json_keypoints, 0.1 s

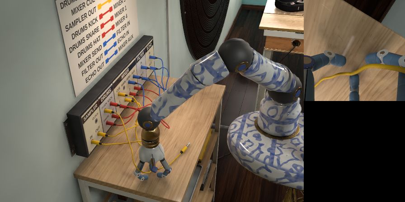R 442 309 10, 0 0 -100, 100 -3 0, 36, tips 0 -24 133, 26 14 133, -21 12 132. Base. Camera 90 1079 896, 33 -76 -56, -93 -37 -5
{"arm": {"points": [441.6, 309.1, 130.4, 413.8, 310.0, 10.3, 469.6, 308.2, 10.4], "thumb": [0.0, -24.3, 132.8], "index": [25.5, 14.3, 133.0], "middle": [-21.0, 12.1, 132.4]}, "base": [0.0, 0.0, 0.000]}

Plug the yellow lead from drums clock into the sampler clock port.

{"arm": {"points": [441.6, 309.5, 128.1, 415.1, 310.0, 8.0, 468.5, 308.4, 8.1], "thumb": [0.0, -24.2, 132.8], "index": [22.5, 12.3, 133.0], "middle": [-20.7, 12.0, 132.2]}, "base": [0.2, 0.0, 0.000]}
